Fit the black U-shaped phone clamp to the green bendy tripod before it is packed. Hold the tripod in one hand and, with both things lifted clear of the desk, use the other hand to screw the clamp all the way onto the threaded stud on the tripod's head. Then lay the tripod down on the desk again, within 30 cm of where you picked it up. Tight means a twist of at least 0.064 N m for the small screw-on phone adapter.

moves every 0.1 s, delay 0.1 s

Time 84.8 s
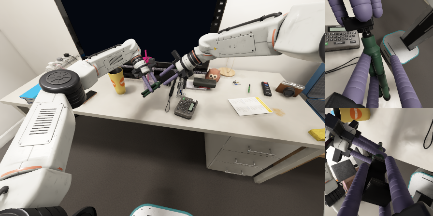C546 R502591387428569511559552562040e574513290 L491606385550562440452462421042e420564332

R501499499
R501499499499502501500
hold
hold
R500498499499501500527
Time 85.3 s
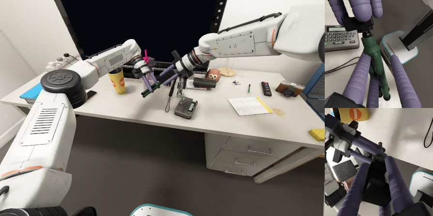C546 R502591387428569510559553561040e574513290 L491606385550562439452461421042e421564332

hold
hold
hold
hold
hold
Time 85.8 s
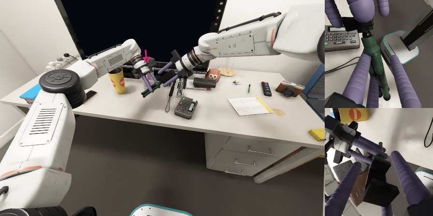C546 R502591387428569510560553560067e574513290 L491606385550562440453462421042e420564332

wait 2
R513488496
R525476494
R534468493
R538468491
R542472488
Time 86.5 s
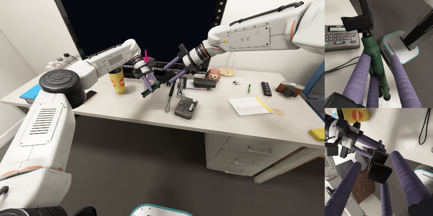C546 R513581385428569511560553560067e581508284 L491606385550562440453462421042e420564332

R544480485 L500500499500499501500
R545488481 L500503500501494504500
R544494478 L501505501501489508500
R538497479 L501506502501487510500
R530499483 L500506503502487510500
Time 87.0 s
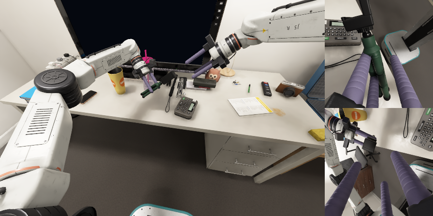C546 R537573376428568511560553560067e595504272 L491608386551567446465458416042e415562331

R517500490 L500506503502486509500
L499507503502486510500
L499507503502486510500
L500506503502486509500
L500506503502486509500
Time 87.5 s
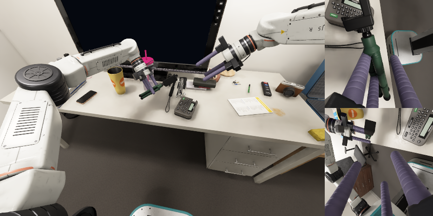C546 R543573373428569510560554560067e597504270 L491613388549578461497457410042e409556327

L499505503502486510500e497493497
L499506503502486510500e499493498
L499506503502487510500e501491498
L499506503502487510500e503491499
L499506503502486510500
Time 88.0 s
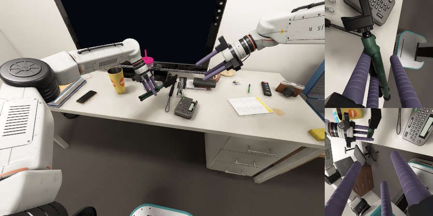C546 R543573373428569510560554560067e597504271 L490617391542588476529462412042e407551325

L499506503502486510500
L499506503502487510500
L499506502502487510500
L499507503502486509500
L499507503502486510500
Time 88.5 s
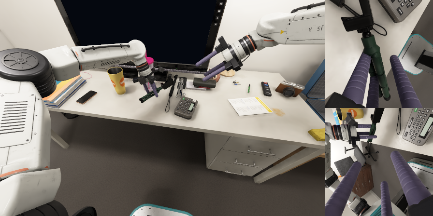C546 R543573373428569510560554560067e597504271 L490621393529595488557473422042e411544324

L498508503502487510500
L498509504503487510500
L498510504502486510500
L498512504502486510500e521497505
L499515505502487510500
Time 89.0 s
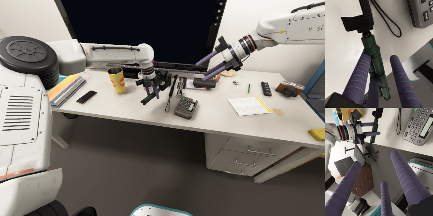C546 R543573373428569510560553560067e597504271 L489628396510599498581490443042e420538325

L499522508502488508500
L501528510502490507500
L501530510501495504500
L501525509
L501519507e506519507
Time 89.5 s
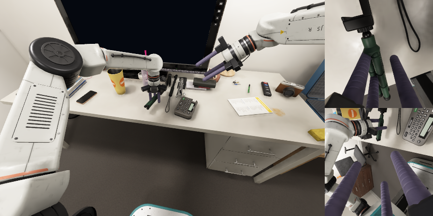C546 R543574373428569510560554560067e597504270 L489643401500600499589500455042e431543329

L500514505
L500507502
hold
hold
hold
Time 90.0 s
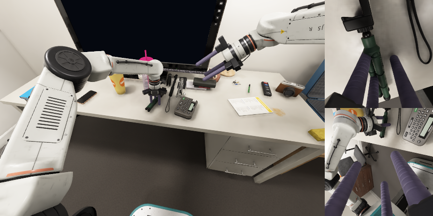C546 R543573373428569510560553560067e597504270 L489647403500600500589500454042e432547331

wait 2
L499498500
R499500499 L498498500
hold
R499499499
hold
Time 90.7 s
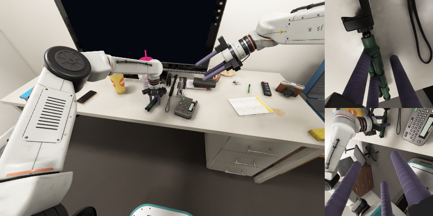C546 R543573373428569510560554560067e597504271 L489647403500600500589500454042e432547331

hold
L500500499
L500504499
L500506499
L500505499
L499504499
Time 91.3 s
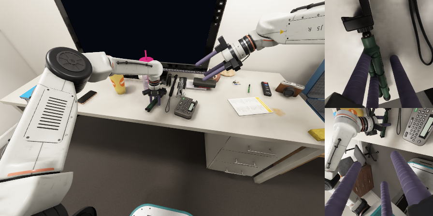C545 R543573373428569510560553560067e597504271 L489648404500600500589500454042e432548331

hold
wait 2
L500500499
hold
hold
L499500499
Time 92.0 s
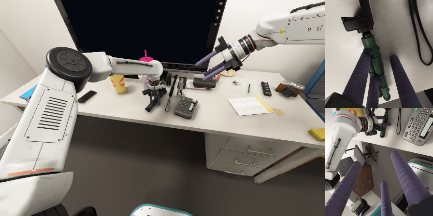C546 R543573373428569510560554560067e597504271 L489648403500600500589500454042e432547331

L500499499
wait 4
L499499499500500500521
hold
hold
hold
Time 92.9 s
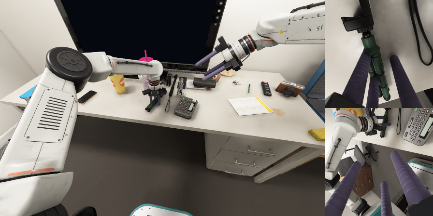C546 R543573373428569510560554560067e597504271 L489648403500600500589500454064e432547331

L500499499
hold
L500497499
L499494499
L499489498
L499482499
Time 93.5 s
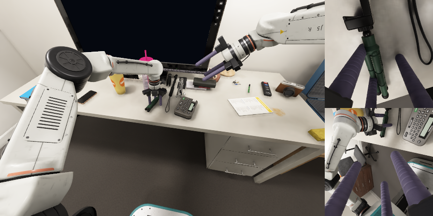C546 R543573373428569510560554560067e597504271 L489647403500600500589500454064e432546330

L500474498
L499467495
L498462489e492482491
L497459480e487478488
L496460473e485475485
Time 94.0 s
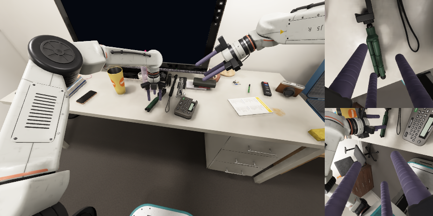C546 R543573373428569510560554560067e597504271 L488630400500600500589500454064e427535325

L495463470e484476483
L495468471e486479484
L496473474e489483486
L497481482e494490491
L499492492
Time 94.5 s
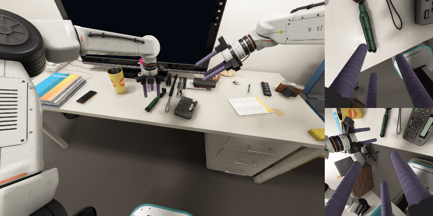C545 R543573373428569510560554560067e597504271 L486613386500600501589500454064e419523316

hold
L500500499
hold
hold
hold
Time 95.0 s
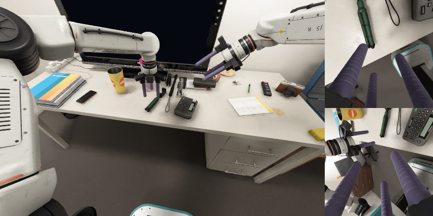C546 R543573373428569510560554560067e597504271 L486612385500600500589500454064e419523316

hold
hold
hold
hold
hold
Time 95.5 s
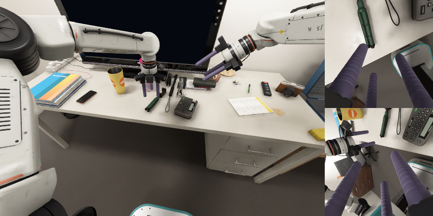C546 R543573373428569510560554560067e597504271 L486612385500600500589500454064e419523316

hold
hold
hold
hold
hold
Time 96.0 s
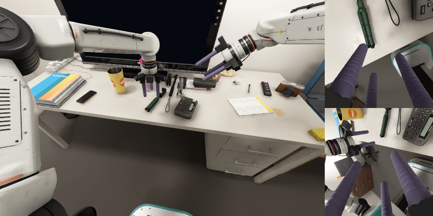C546 R543573373428569510560554560067e597504271 L486612385500600500589500454064e419523316

done
